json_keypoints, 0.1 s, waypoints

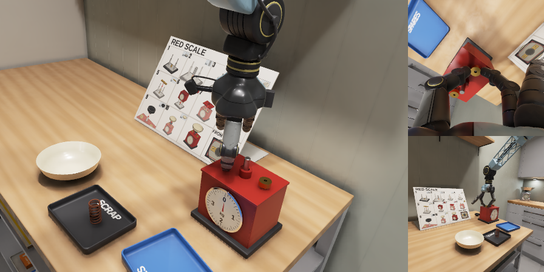R 642 -428 154, -1 1 -100, 98 18 -1, 19, tips 0 -23 175, 30 118 163, 0 19 178, -30 122 159. Camera 72 -541 514, 84 25 -49, 34 -94 9
{"arm": {"points": [643.3, -428.7, 274.3, 623.0, -431.4, 154.5, 661.7, -424.3, 154.2], "thumb": [0.0, -23.4, 175.3], "index": [30.3, 117.8, 163.0], "middle": [0.0, 19.2, 177.7], "ring": [-30.3, 121.7, 159.4]}}

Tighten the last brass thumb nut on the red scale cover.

{"arm": {"points": [641.9, -428.0, 275.3, 631.1, -422.6, 155.4, 652.2, -432.6, 155.3], "thumb": [0.0, -9.3, 170.3], "index": [30.3, 110.5, 168.1], "middle": [0.0, -1.6, 169.2], "ring": [-30.3, 111.1, 167.6]}}
